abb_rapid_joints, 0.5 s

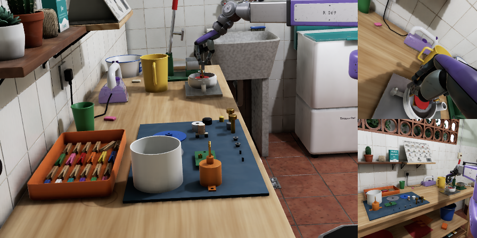R joints 71 89 138 27 -58 -36, 370 -636 141, 10 5 -99, 76 -65 5, 5, tips 15 37 122, 23 60 122, 6 55 123, -8 28 64, -17 31 57. Torso joints 687. Base. Camera 1371 894 513, -47 -82 -32, -86 51 -6
MoveAbsJ [70.6,88.8,138.2,27.1,-57.9,-36.0], vmax, fine, tool0;
g_MoveTo 5.1;
Set_thumb [15.0,37.4,121.8];
Set_index [22.9,59.6,122.0];
Set_middle [6.4,55.5,123.3];
Set_ring [-7.6,28.4,64.5];
Set_little [-16.7,31.3,56.8];
Set_torso [686.6];
Set_base [0.0,0.0,0.0];

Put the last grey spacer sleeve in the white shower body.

MoveAbsJ [72.4,88.4,156.8,26.3,-56.5,-34.9], vmax, fine, tool0;
g_MoveTo 0.0;
Set_thumb [13.6,46.5,118.6];
Set_index [23.2,57.4,121.7];
Set_middle [5.9,48.4,120.1];
Set_ring [-8.0,28.5,63.3];
Set_little [-16.3,31.3,57.8];
